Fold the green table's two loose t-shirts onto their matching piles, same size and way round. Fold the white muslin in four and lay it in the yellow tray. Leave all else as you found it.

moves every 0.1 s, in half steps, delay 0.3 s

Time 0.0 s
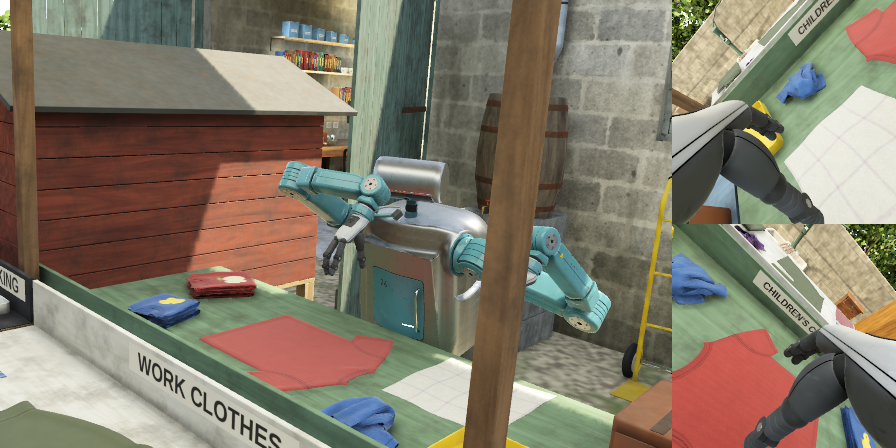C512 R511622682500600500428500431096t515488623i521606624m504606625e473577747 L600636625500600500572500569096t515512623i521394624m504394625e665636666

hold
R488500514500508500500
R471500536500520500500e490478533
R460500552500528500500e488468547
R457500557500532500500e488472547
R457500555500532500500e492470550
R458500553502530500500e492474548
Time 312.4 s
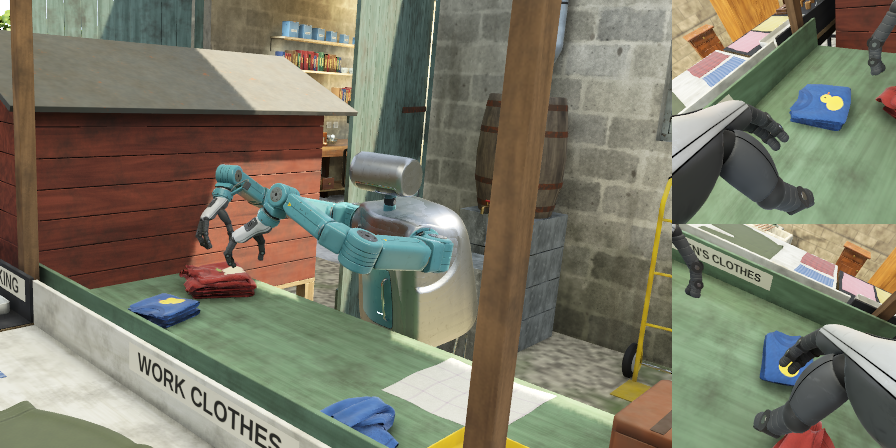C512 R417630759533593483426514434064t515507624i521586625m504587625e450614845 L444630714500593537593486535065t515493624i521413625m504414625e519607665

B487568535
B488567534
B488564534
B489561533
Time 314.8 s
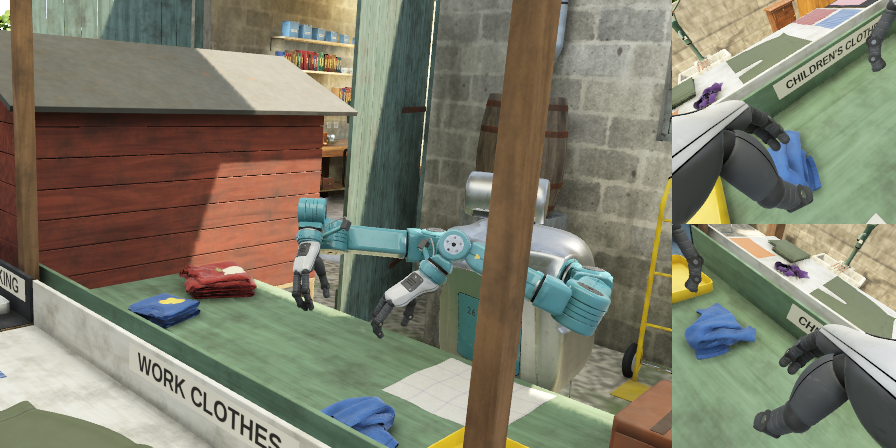C512 R494632641533594493451511414064t515507624i521586625m504586625e500614731 L535632603486594530582493557058t515489624i521417625m504415625e628609583

R497516479498498510500t499500500m500499500 L506520452485518513500t500491499i500506500m500503499
R499514479498498508500t500499500i500499500 L503520455485520513500t500497500i500503500m500504500
R498514481496498507500t501500500i500499500m500499500 L502520457486520513500t500497500i500503500m500502500
R497516481496498509500 L499522461487518511500t500501500m500501500
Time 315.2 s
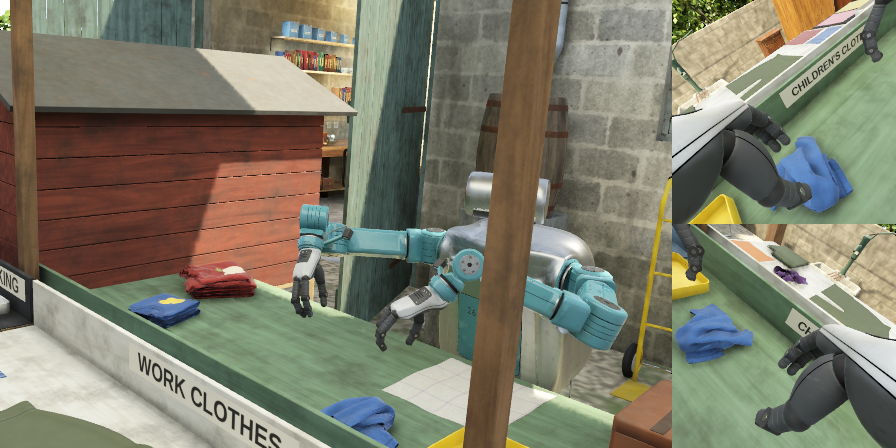C512 R493635636527596491452506413058t515511624i521583625m504584625e500616729 L537636591481596522589507545054t515487624i521419625m504417625e636614579

R497516481496498509500t500505500i500497500m500498500 L497522464485518511500
R497514479496498507500t500502500i500499500 L494522468485518513500t500495500i500503500m500502500
R497514479496498507500t500503500i500497500 L490524473486518513500t500499500i500502500m500504500
R497516479496498507500t500499500i500499500 L487524476486518513500t500496500i500503500m500501500
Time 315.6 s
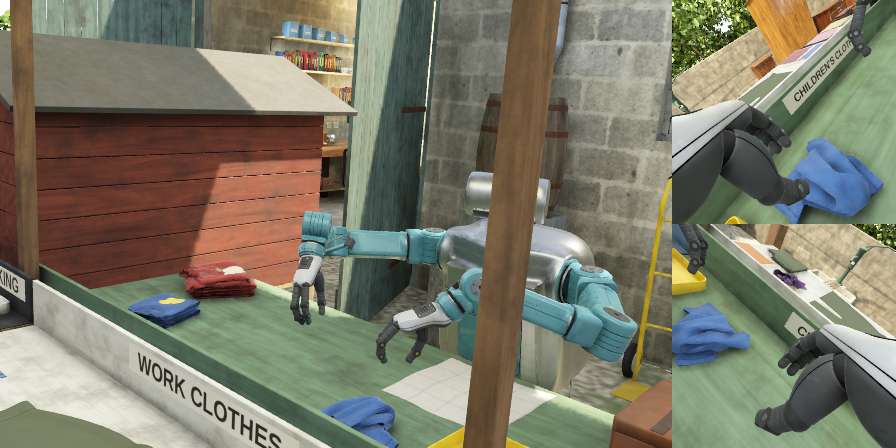C512 R492638632521597490453501412058t515510624i521583625m504583625e501617726 L537640582475596515593520530046t515483624i521423625m504420625e641620578

R497516481496498509500t499500500m500499500 L483524477490516514500t500501500i500501500m500501500
R497514481496498509500t500501500m500498500 L481526479494514517500t500499500
R498514481496498507500t500504500i500497500m500499500 L480528481494514517500t500495500i500503500m500502500
R499516479496498507500t500501500i500499500m500498500 L480528481494514517500t500499500i500501500m500504500
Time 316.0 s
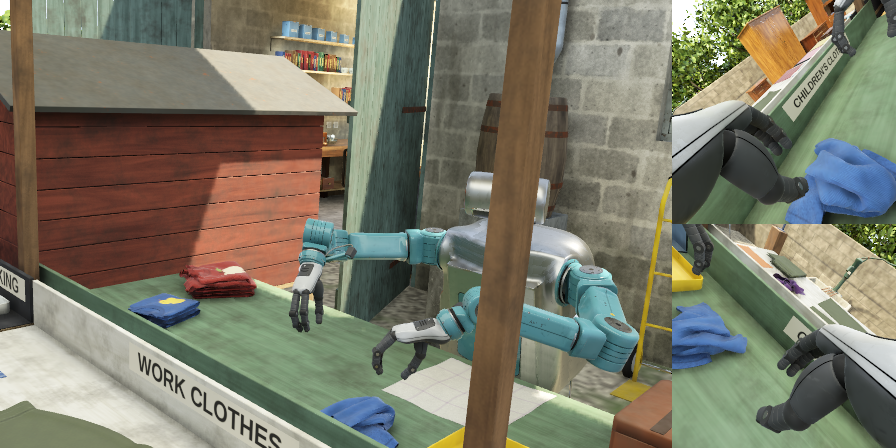C512 R491642627516598487454496411053t515513624i521580625m504582625e501619724 L534645576467594509594531515041t515480624i521426625m504423625e643625578

R497516481496498509500t500503500i500498500 L480530481494514517500t500498500i500502500m500501500
R497516481496498507500t499500500i499500500m500498500 L481530479496512517500t500501500i500500501m500501500
R497514479496498507500t500500499i499500500 L482530481496512517500t500499500i500500501
R497516479498498510500t500499500i500499500 L482530481494512517500t500495499i500503499m500502500
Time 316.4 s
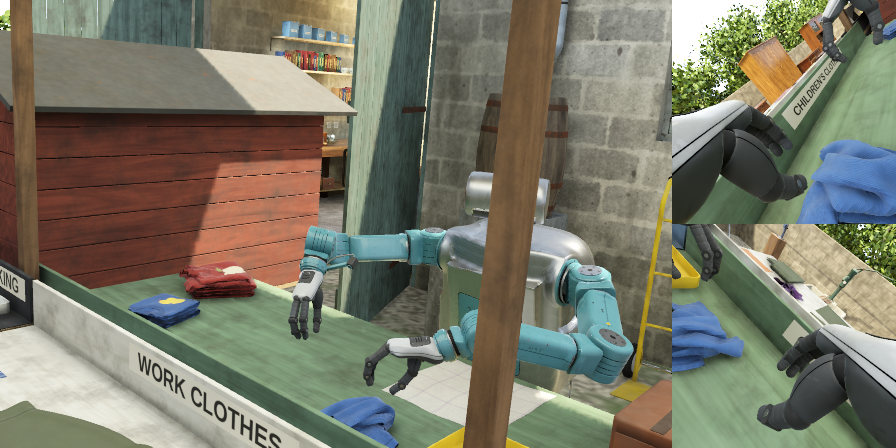C512 R490645623510598485456491411050t515515625i521579625m504580625e502621722 L529651571456589510590544503036t515478624i521428625m504425625e641631579

R498516481498498510500t500501500m500499500 L483530484494514517500t500501500i500501499m500500501
R497516481496498507500t500500501i501500500 L485530486494514517500t500497500i500503499m500501500
R497514479496498507500t500505500i500498500m500498500 L488530489494512517500t500502500i500499500m500502500
R499514479496498507500t500502500i500499500 L490528491494512515500t500499500m500501499
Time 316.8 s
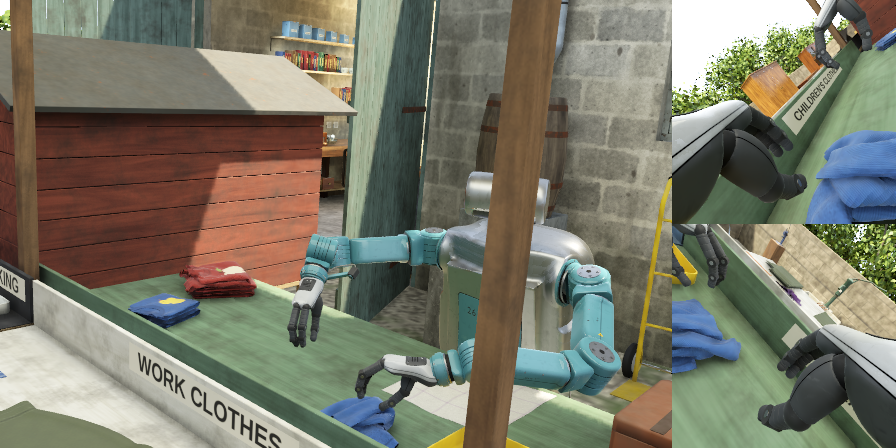C512 R489648618504598483458486410049t515515624i521578625m504579625e502622719 L525657567446583511583555494033t515476624i521430625m504426625e637640582

R498514481496498509500t500504500i500497500 L491526496496508509500t500495499i500502500m500502499
R497516481496498509500t500500499i500500501 L490524500t500492499i500505500m500502500
R497516479496498507500t500499500i500499500m500499500 L490522500m500502500
R497516481496498507500t500499500 L492520500t500504501i500498501m500499501
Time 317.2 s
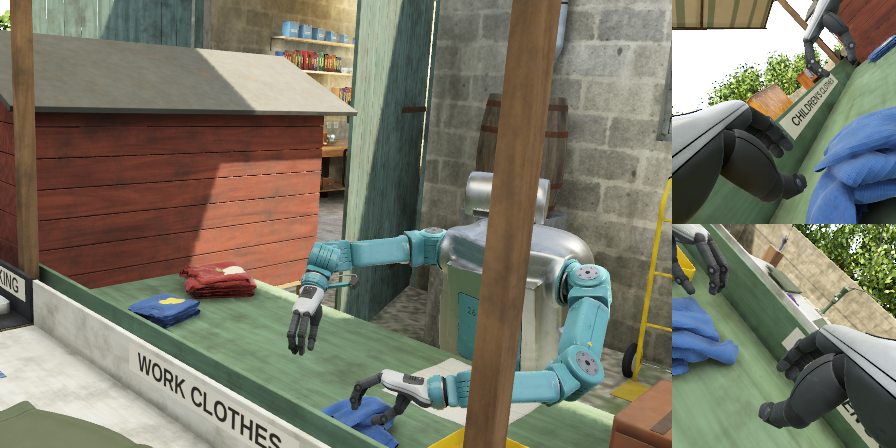C512 R488651614499598480461481410044t515518624i521577625m504577625e503624717 L522663565438577514575564484033t515476624i521429625m504427625e631646587

R497514481496498509500m500499500 L491520504t500507501m500500501
R498514481496498507500t500501500m500499500 L491518504i500496500
R499510487e501498494 L495512503i500498500m500501500
R499504496500500502500
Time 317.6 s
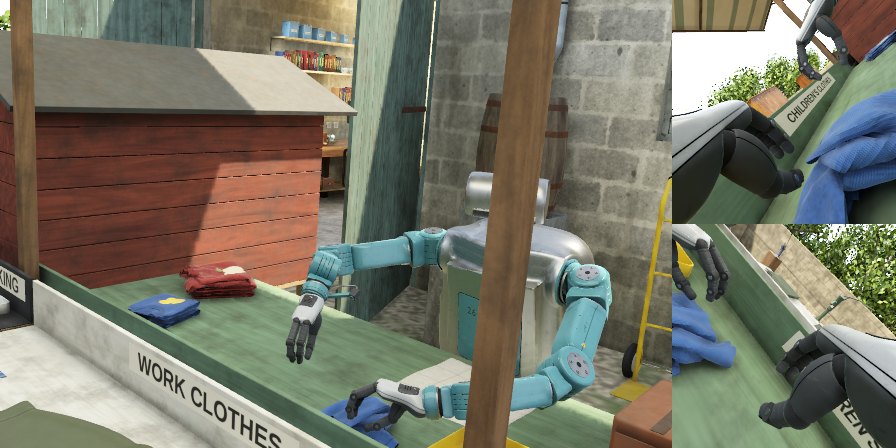C512 R487655610493597477463476410043t515518624i521575625m504576625e504626714 L520668565438577514575564484027t515472624i521432625m504428625e628648589

hold
hold
hold
hold
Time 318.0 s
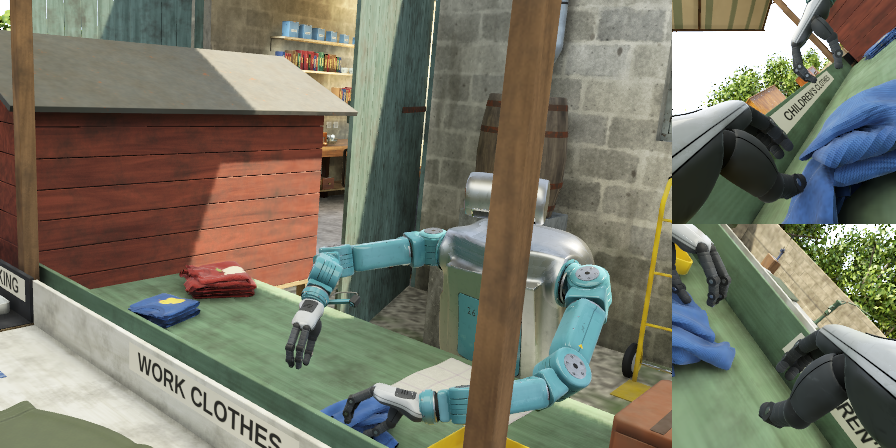C512 R487657607491597476465474410042t515518624i521575625m504575625e505627712 L519670566438577514575564484033t515477624i521429626m504429625e626649590

R498500501 L498500500
hold
hold
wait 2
L495502503i500501500m500501500
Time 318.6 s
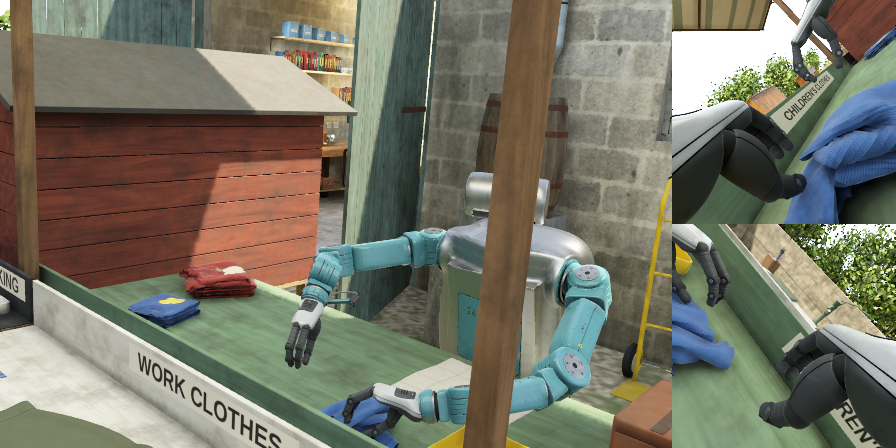C512 R487656607491597476465474410042t515518624i521575625m504575625e505627713 L519670566438577514575564484033t515477624i521429626m504429625e626649591

L492504506
L490504508t500496499i500503499m500502499
L492506508t500499500i500502500m500501500
L492504506t500498500i500502500m500501500
L492504508t500500501m500501500
L494504509501502504500t500499500i500501500
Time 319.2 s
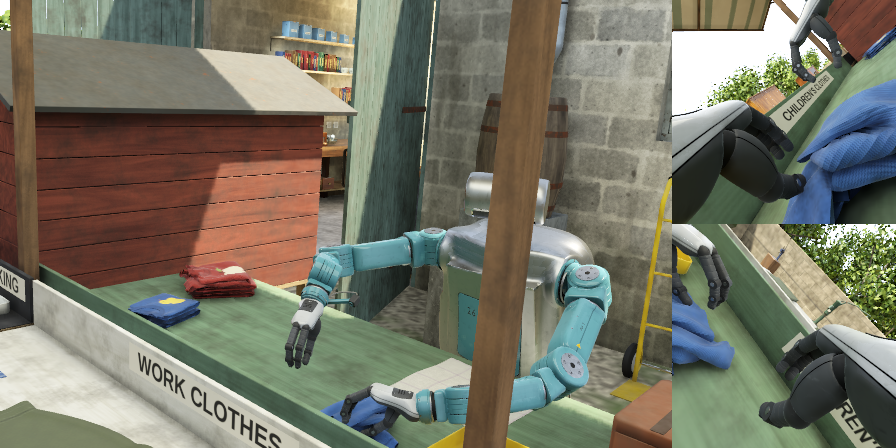C512 R487657607491597476465474410042t515518624i521575625m504575625e505627713 L517671567438577514575564484031t515476624i521430625m504430625e625649591

L496504509502502507500t500494499i500505499m500503499
L496504509502502507500t500499500i500501500m500500501
L495502511502504509500t500495499i500503499m500501500
L498504510502504509500t500501501i500500501m500501501
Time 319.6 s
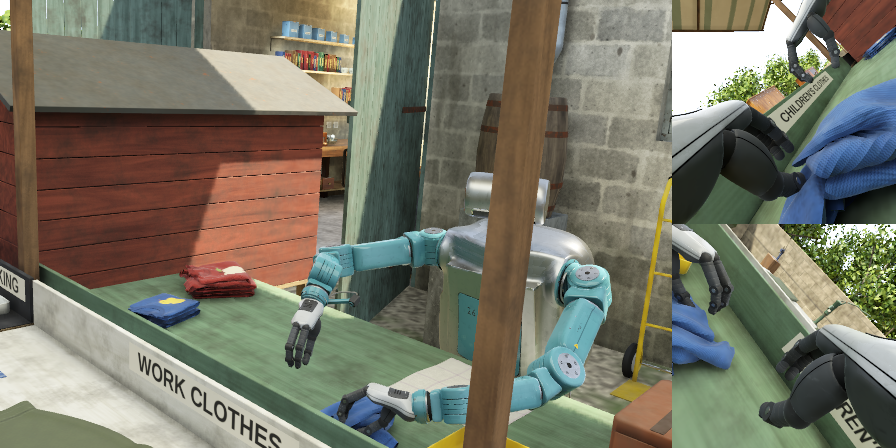C512 R487656607491597476465474410042t515518624i521575625m504575625e505627713 L516671569437576514574565483028t515475624i521432625m504431625e623649592

L498504508501502506500t500499500i500501500m500501500
L501504504t501491498i500506499m500504499
L501504502t500497500i500504500m500505500
L502504500t500498501i500503501m500505500
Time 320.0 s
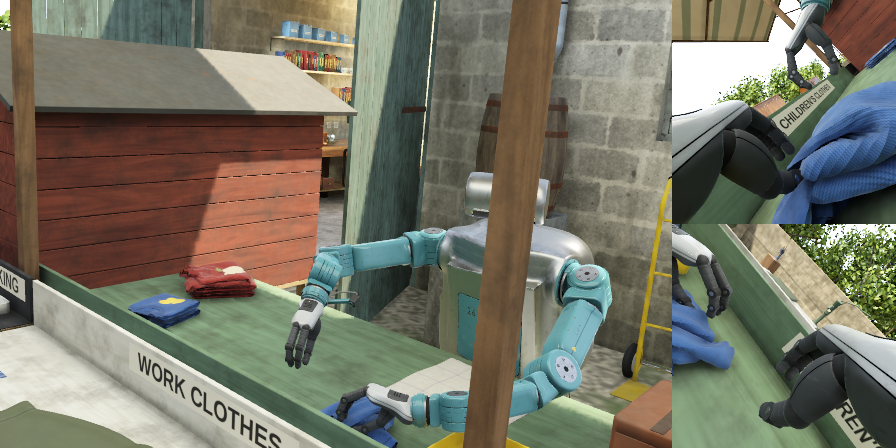C512 R487656607491597476465474410042t515518624i521575625m504575625e505627713 L515672571433572517570570483022t515471624i521435625m504433625e622652594

L500504500t499500502i500502501m500504501
L500506500t500498501i500504500m500505500
Lt500497500i500502500m500502500
L502502500t501488496i499509497m500504498
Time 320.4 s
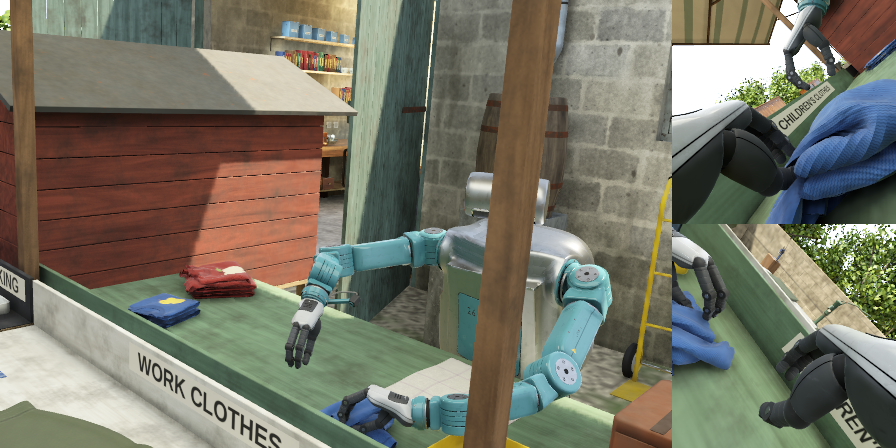C512 R487656607491597476465474410042t515518624i521575625m504575625e505627713 L515673571432571517569570483014t516468624i521439625m504437625e623653595

Lt502480493i499514495m500507497
L500502500t503475489i499517493m500509496
L500502500e499492498
Li499516493e499492498
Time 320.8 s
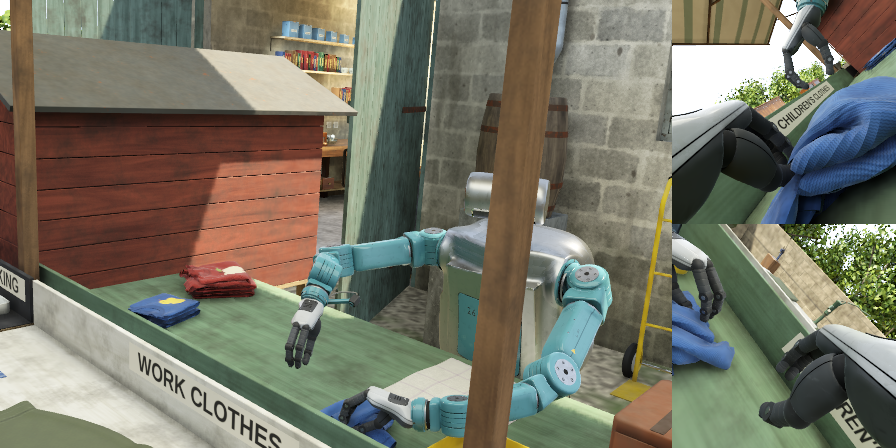C512 R487656607491597476465474410042t515518624i521575625m504575625e505627713 L515674572432571517569570483006t516463624i521443625m504441625e623653595

Li499517493
L500502500t502478490m501504498
hold
hold
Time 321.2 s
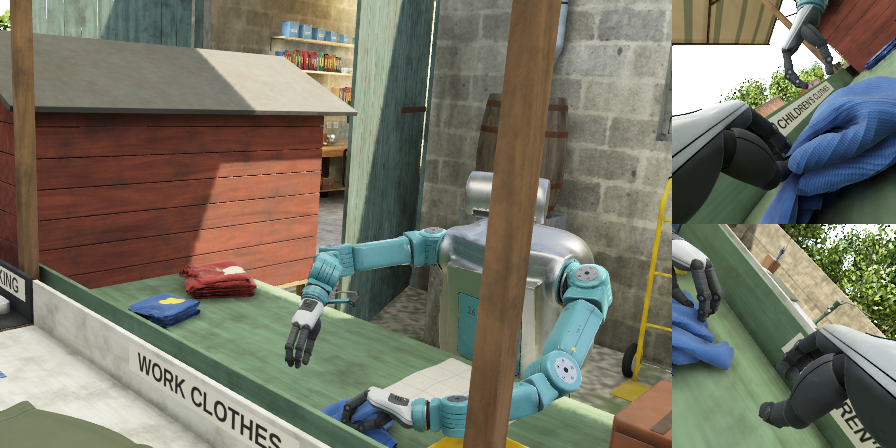C512 R487656607490597476465474410042t515518624i521575625m504575625e505626713 L515674572432571517569570483000t516459623i521445625m504447623e623652595

hold
L502492500
L502484499
L505480497
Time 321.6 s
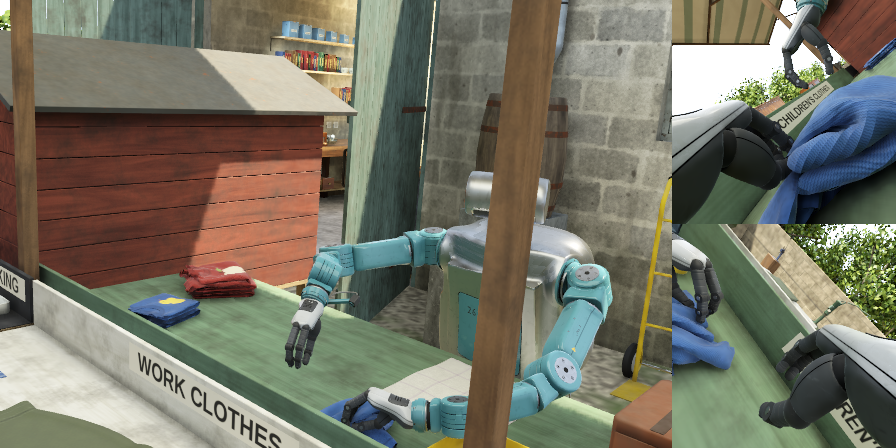C512 R487657607491597476465474410042t515518624i521575625m504575625e505626713 L515674572432571517569570483000t516458622i525445625m505448623e623652595

L507478498m500505498
L509480498
L509478498i495517492
L509476498500500498500
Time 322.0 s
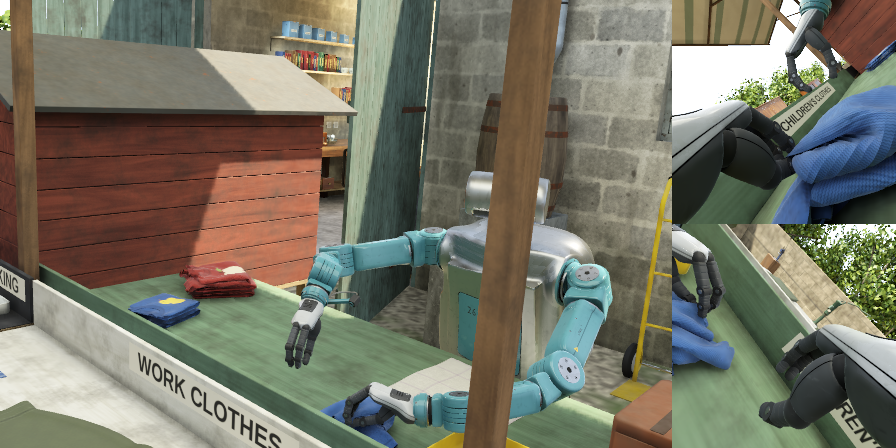C512 R487656607491597476465474410042t515518624i521575625m504575625e505626713 L516671571432571517569570483000t516457622i525445625m505448623e624652594

L509474496499500496500
L511472497499498494500i493516493
L513472497499498494500i493516493
L515470498499498494500
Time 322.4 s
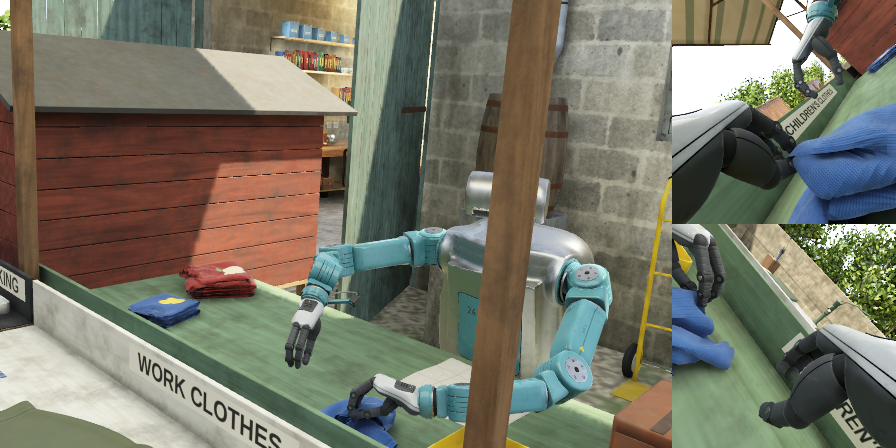C512 R487656607491597476465474410042t515518624i521575625m504575625e505626713 L518666571433572517570569483000t516457622i526446625m504448623e627651591

L517470496498498493500i501519492
L519468497499498494500t506479491e526476478
L521466497499498494500m500505498
L521466497499498494500
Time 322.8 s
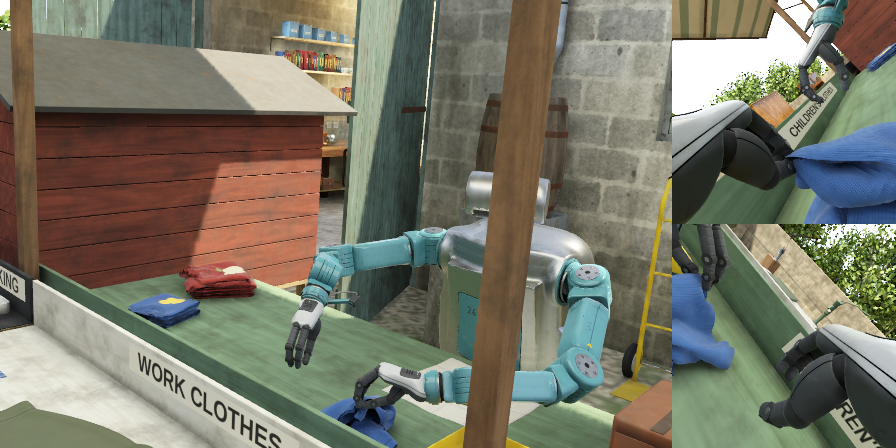C512 R487657607491597476465474410042t515518624i521575625m504575625e505626713 L521660570436575515573566483000t512457622i519444625m504448623e631648588

L521464497499500494500
L524464496499500494500t504478490
L526464496498498493500i496519492m501506498
L528462497498498493500
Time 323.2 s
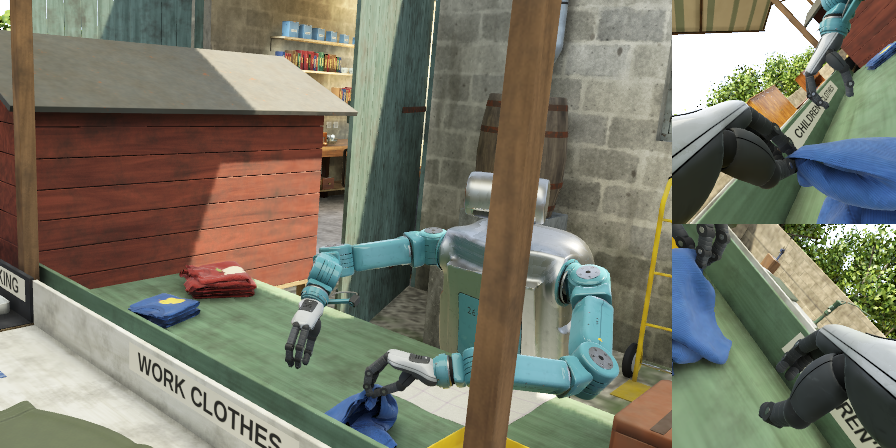C512 R487656607491597476465474410042t515518624i521575625m504575625e505627713 L526653569439578513577562484000t514457623i524445626m504448623e637643583

L528462497499498496500
L517478498t505477489i498520491m500506497
L506492499500500498500
L500500500
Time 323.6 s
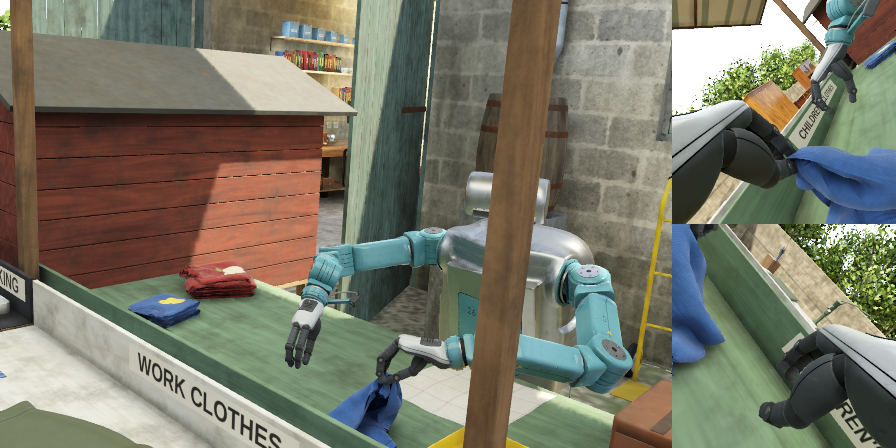C512 R487656607491597476465474410042t515518624i521575625m504575625e505627713 L531645568443581512580558484000t513458623i521445626m505448624e642637580

hold
hold
hold
hold
hold
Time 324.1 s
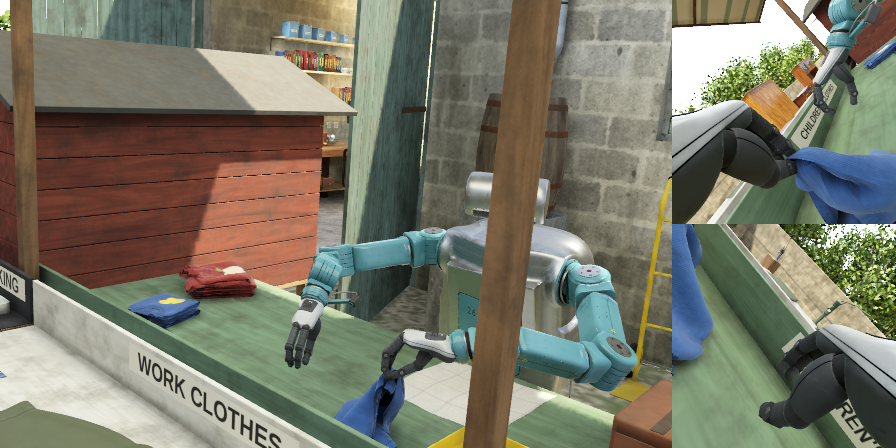C512 R487657607491597476465474410042t515518624i521575625m504575625e505627713 L533643568444582511580557484000t513458623i521446626m504448624e644635579

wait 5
R499498506498500500500 L497486505
R500496510498500501500 L495474511499498498500
R501496515498500501500 L494468515
R503496513496500501500 L494468515500498498500e499474496
R501496513496500501500 L494470515500496498500
R499496512 L494468515
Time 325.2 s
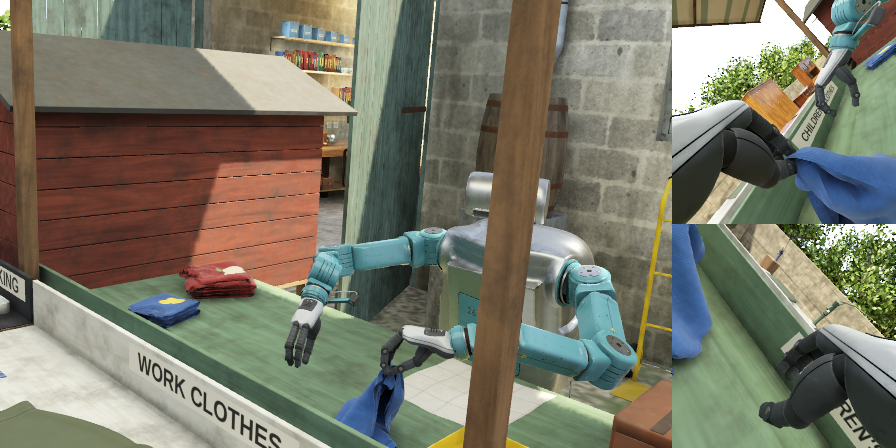C512 R487656608490596475465473410042t515518624i521575625m504575625e504627714 L532640569444582511581557484000t513458623i521446626m504448624e643634579

R501496513498500501500 L492468515500498498500
R501496513496500501500 L492468515500498498500
R501496513496500501500 L492470517499498498500
R499494512 L494470517499498498500
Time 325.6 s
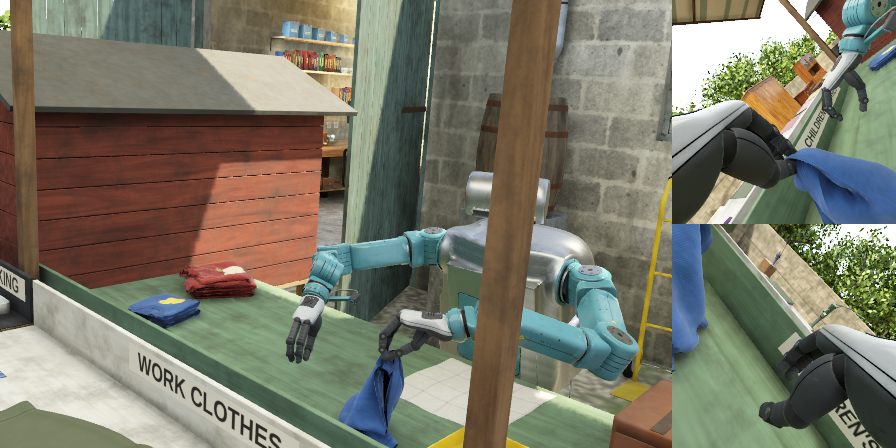C512 R487655611489596473465471411042t515518624i521575625m504575625e503627718 L531633572445583509582555486000t513458623i521446626m504448624e643629578

R499496512498500501500 L492468515500498498500
R501496513496500501500 L492468515500498498500
R501496515496500501500 L492466517500496498500
R501496513 L491468518500496498500
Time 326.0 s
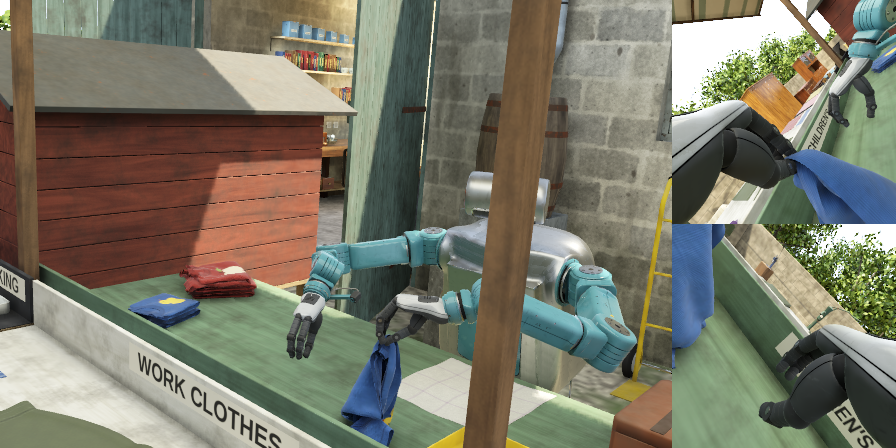C512 R487654614488595470465468412042t515518624i521575625m504575625e502628721 L530627576447584508583554487000t513458623i521446626m504448624e641624578

R501496513498500501500 L492468517499496498500
R501496513498500501500 L490468516499496498500
R501496513496500501500 L489466518500494500500
R499496512 L489466518500494500500e491472504
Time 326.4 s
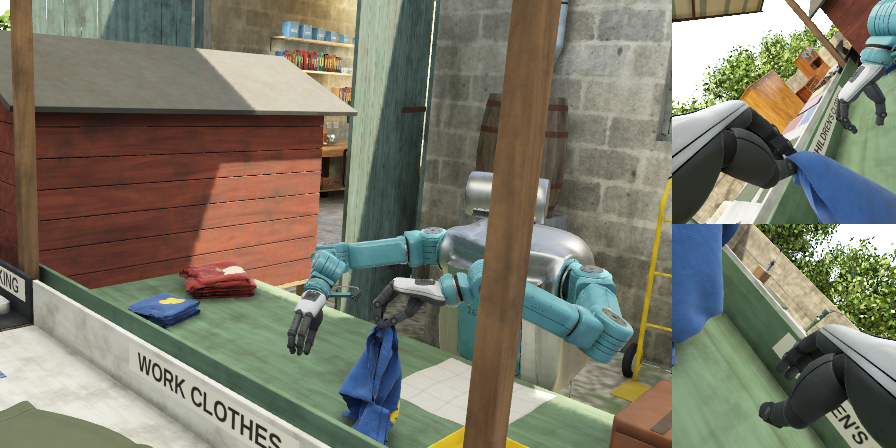C512 R487653617487594468466465413042t515518624i521575625m504575625e502628725 L528620579448585507584553489000t513458623i521446626m504448624e639620579

R499496512498500501500 L491468518500496498500e491470504
R501496513496498501500 L490468516500496498500
R501496515496500501500 L489468518500496498500
R501496515498500501500 L489464520500496500500
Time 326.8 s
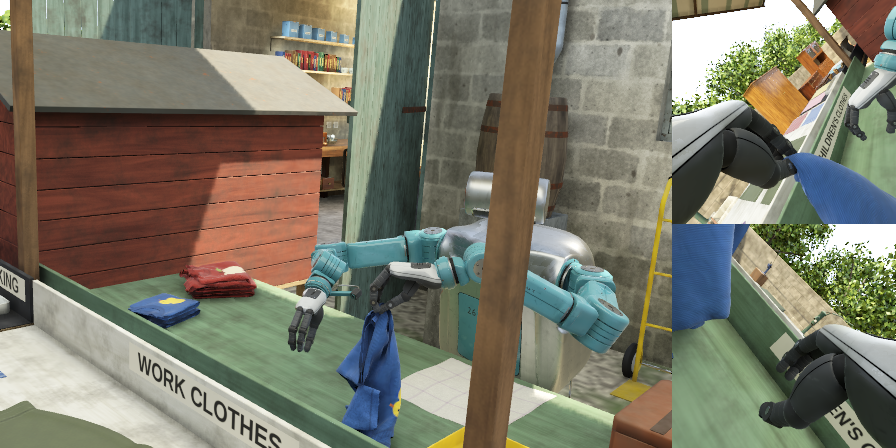C512 R487652619486593465466463414042t515518624i521575625m504575625e501629729 L526613583448586505585552492000t513458623i521446626m504448624e636615579

R501496513498500501500 L489464518500494500500
R501496513498500501500 L487468517500494500500
R499496512496500501500 L487466517498496500500
R499496512 L489468518499496498500
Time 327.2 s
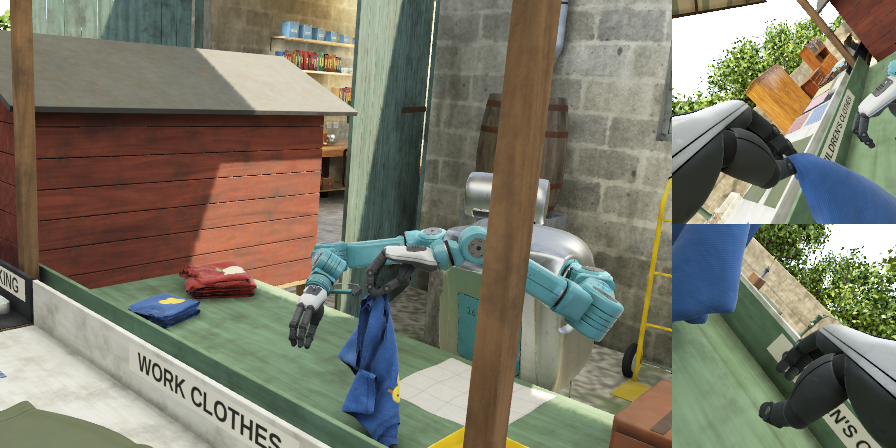C512 R487651622485592463467460415042t515518624i521575625m504575625e501630732 L524606587449586504586551495000t513458623i521446626m504448624e633609581

L495480513
L497494503
L500500498
hold
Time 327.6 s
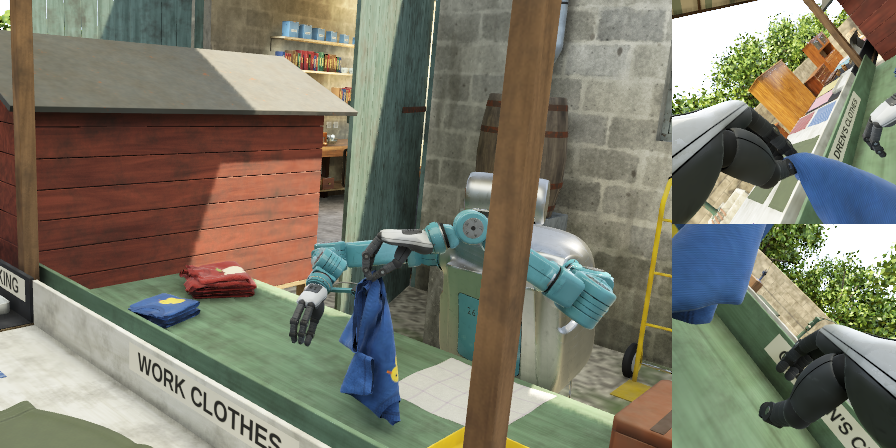C512 R487650625485591461467458416042t515518624i521575625m504575625e501630736 L521598591450587501587550498000t513458623i521446626m504448624e629604583

hold
hold
hold
hold
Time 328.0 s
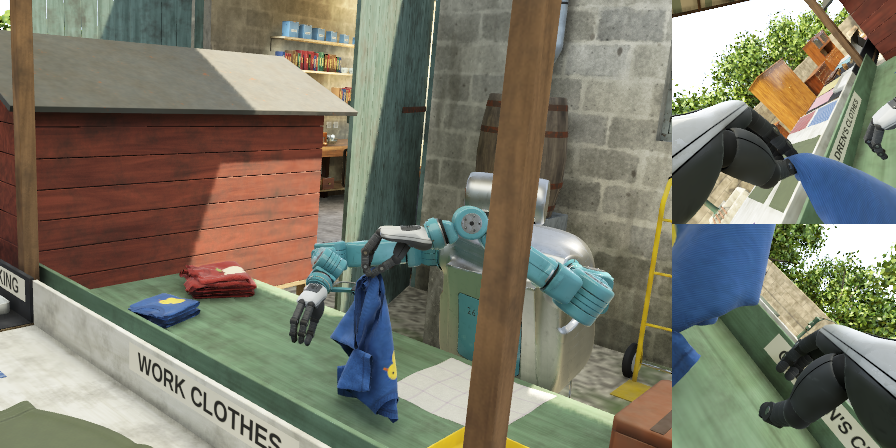C512 R487650625485591461467458416042t515518624i521575625m504575625e501630736 L521598591450587501587550498000t513458623i521446626m504448624e629603584

hold
hold
hold
hold
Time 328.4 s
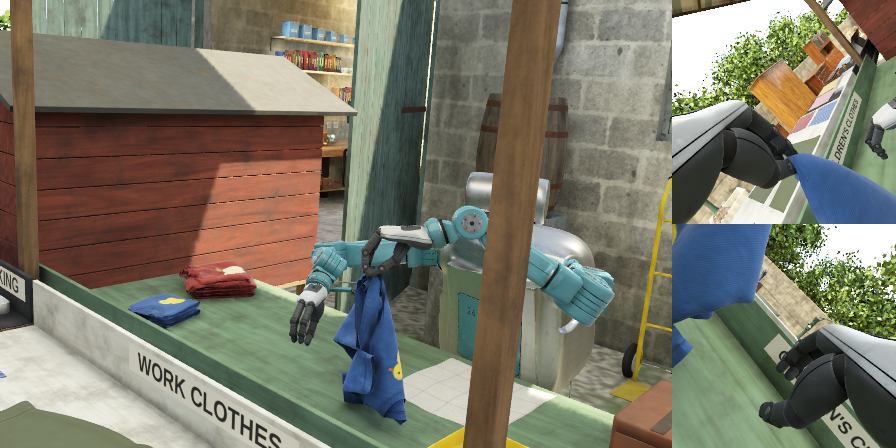C512 R487650625485591461467458416042t515518624i521575625m504575625e501630736 L521598591450587501587550498000t513458623i521446626m504448624e629603584

hold
hold
hold
hold
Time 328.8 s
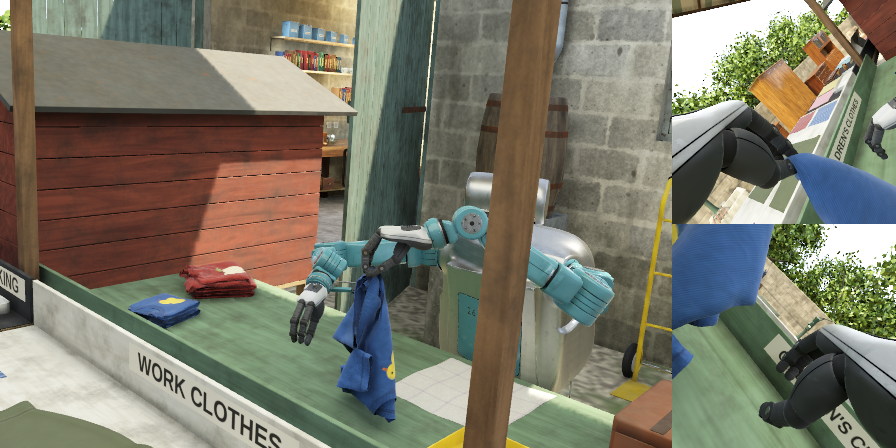C512 R487650625485591461467458416042t515518624i521575625m504575625e501630736 L521598591450587501587550498000t513458623i521446626m504448624e629603584

hold
hold
hold
hold
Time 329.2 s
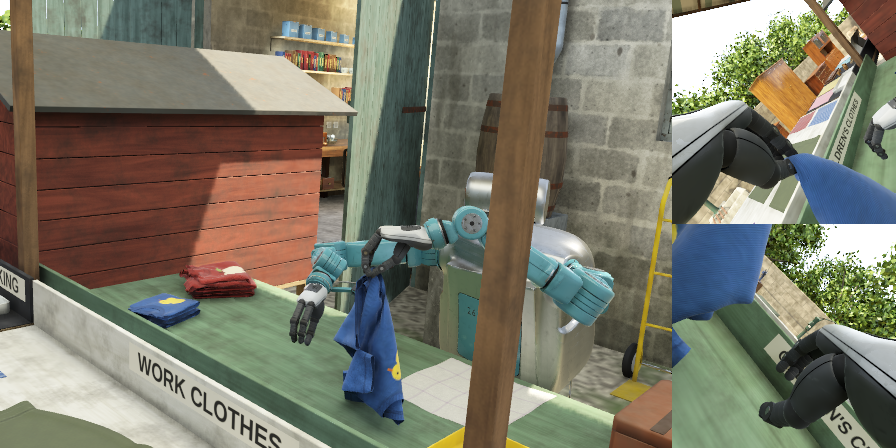C512 R487650625485591461467458416042t515518624i521575625m504575625e501630736 L521598591450587501587550498000t513458623i521446626m504448624e629603584

hold
hold
hold
hold
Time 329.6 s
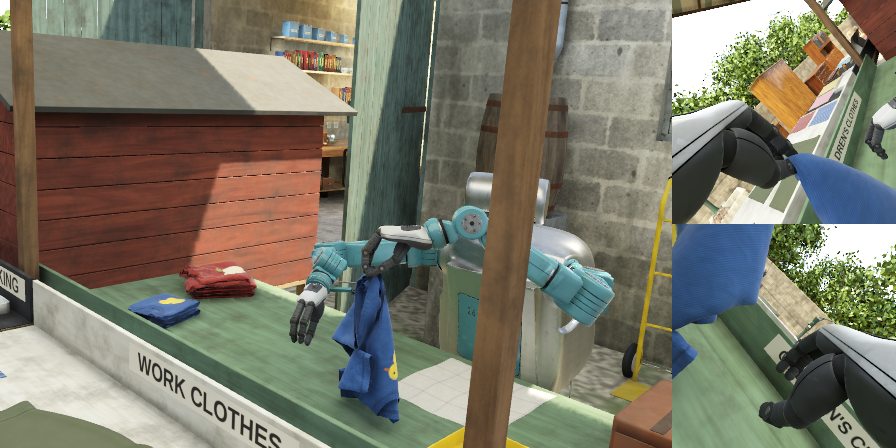C512 R487650625485591461467458416042t515518624i521575625m504575625e501630736 L521598591450587501587550498000t513458623i521446626m504448624e629603584

hold
hold
hold
hold
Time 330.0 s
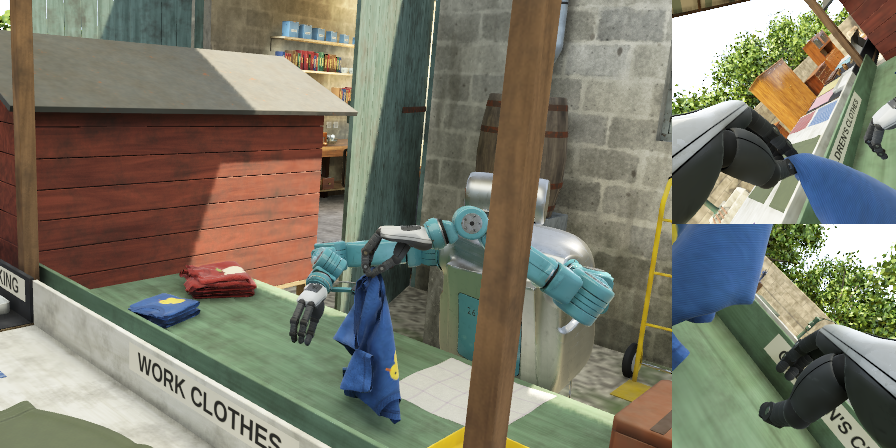C512 R487650625485591461467458416042t515518624i521575625m504575625e501630736 L521598591450587501587550498000t513458623i521446626m504448624e629603584

hold
hold
hold
hold
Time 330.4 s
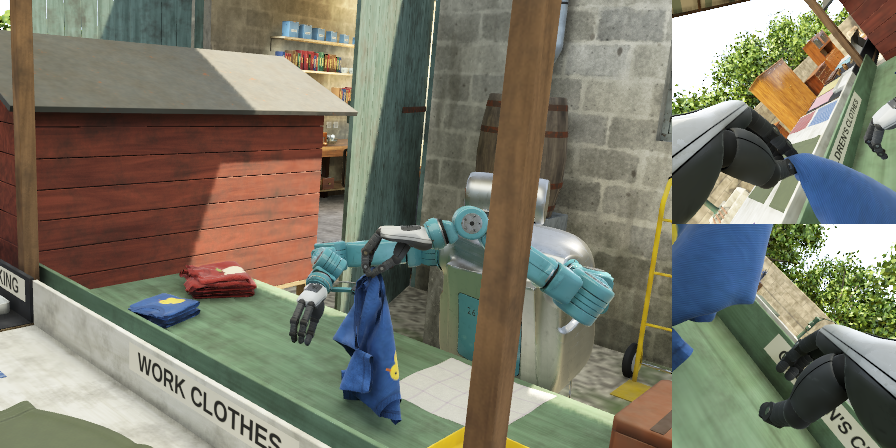C512 R487650625485591461467458416042t515518624i521575625m504575625e501630736 L521598591450587501587550498000t513458623i521446626m504448624e629603584

hold
hold
hold
hold
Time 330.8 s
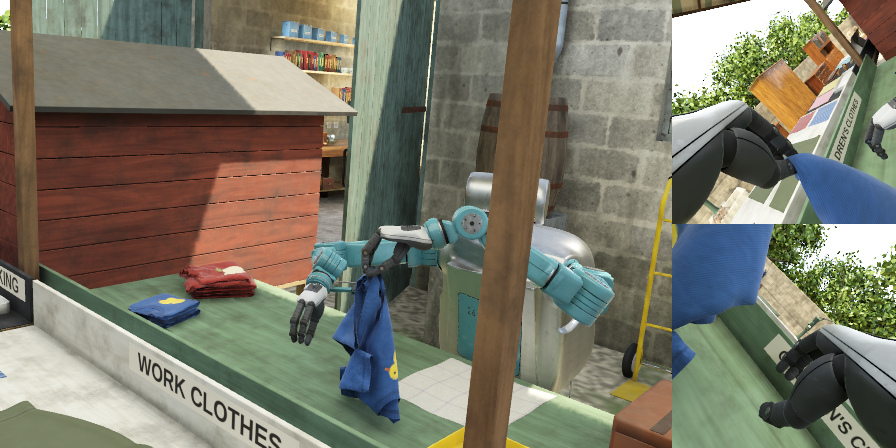C512 R487650625485591461467458416042t515518624i521575625m504575625e501630736 L521598591450587501587550498000t513458623i521446626m504448624e629603584

hold
hold
hold
hold
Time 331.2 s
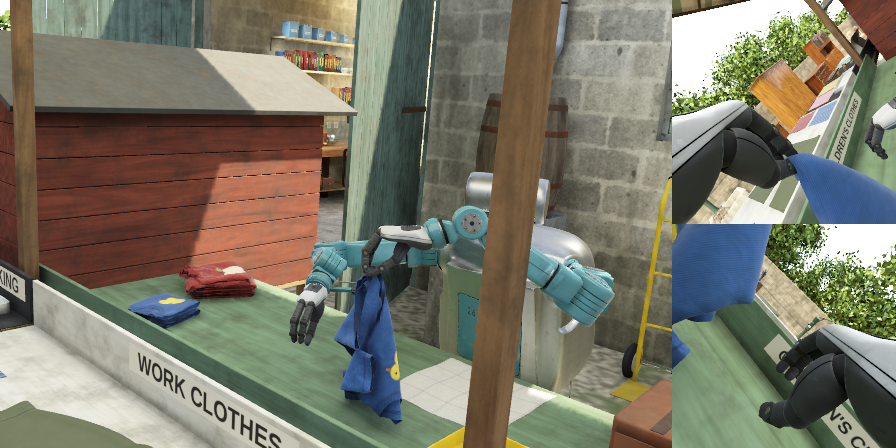C512 R487650625485591461467458416042t515518624i521575625m504575625e501630736 L521598591450587501587550498000t513458623i521446626m504448624e629603584

hold
hold
hold
hold
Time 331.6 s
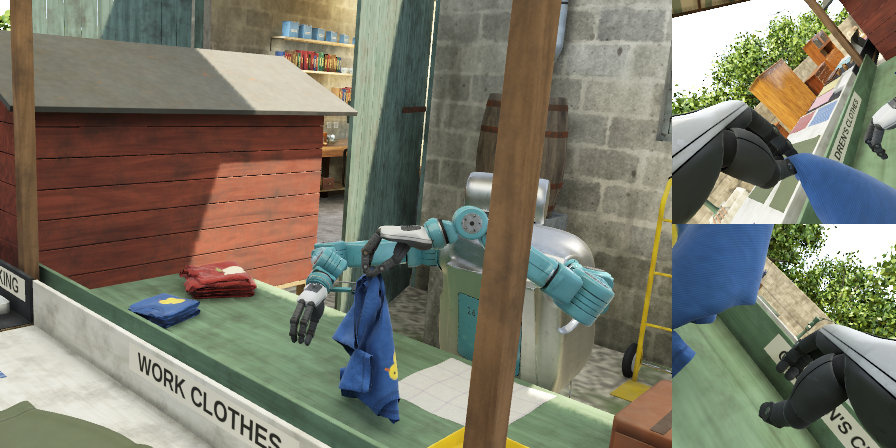C512 R487650625485591461467458416042t515518624i521575625m504575625e501630736 L521598591450587501587550498000t513458623i521446626m504448624e629603584

hold
hold
hold
hold
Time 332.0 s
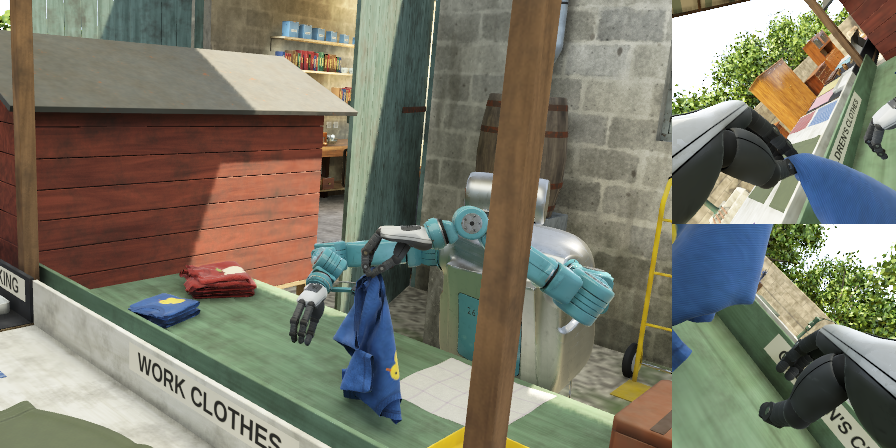C512 R487650625485591461467458416042t515518624i521575625m504575625e501630736 L521598591450587501587550498000t513458623i521446626m504448624e629603584

hold
hold
hold
hold
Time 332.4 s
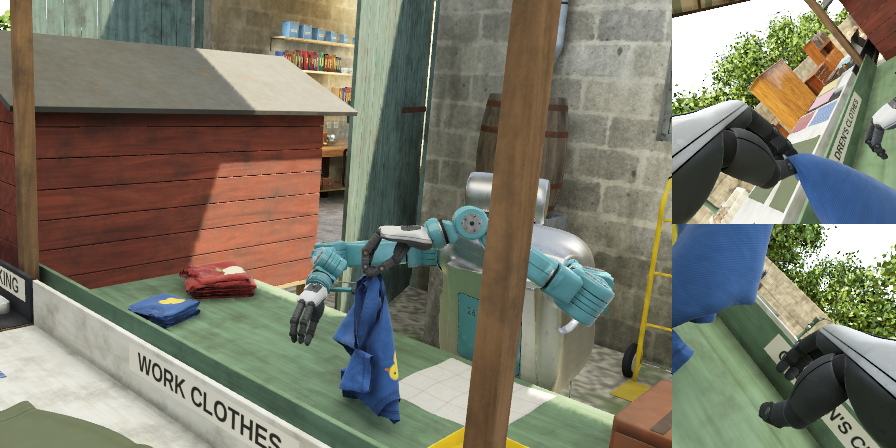C512 R487650625485591461467458416042t515518624i521575625m504575625e501630736 L521598591450587501587550498000t513458623i521446626m504448624e629603584

hold
hold
hold
hold
hold
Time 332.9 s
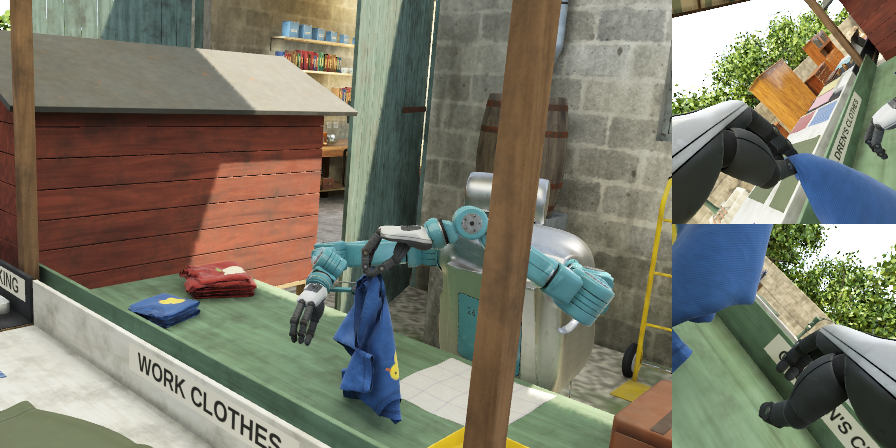C512 R487650625485591461467458416042t515518624i521575625m504575625e501630736 L521598591450587501587550498000t513458623i521446626m504448624e629603584

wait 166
R499498512 L500482500500494500500
R496496524502500499500t500501500i500499500 L502464500500486498500
R495494530 L505458503500484498500
R497492528504500499500 L506460501500484498500
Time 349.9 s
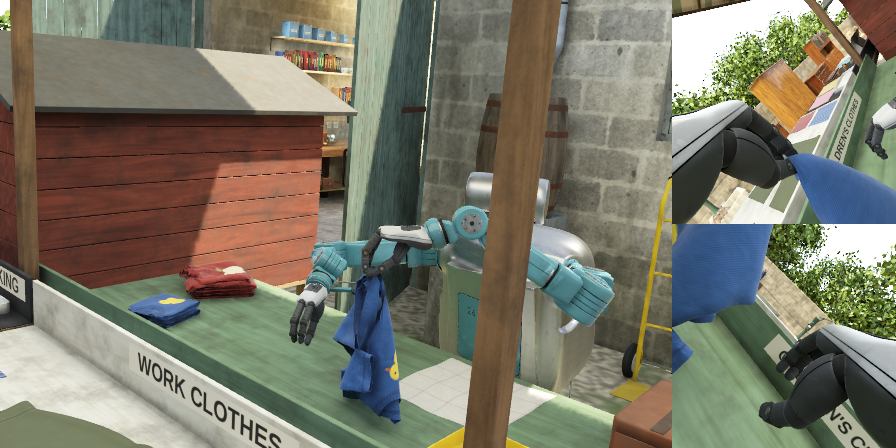C512 R487650625485591461467458416042t515518624i521575625m504575625e501630736 L521597591450587501587550498000t513458623i521446626m504448624e629603584

R497494528504500499500 L508464500500486498500
R495494528504500499500t500501500 L510468502500486498500e504468509
R495496528t500501500m500499500 L510474502500484498500e504470509
R495494528502500499500t500500501 L512480501500484498500e505478505
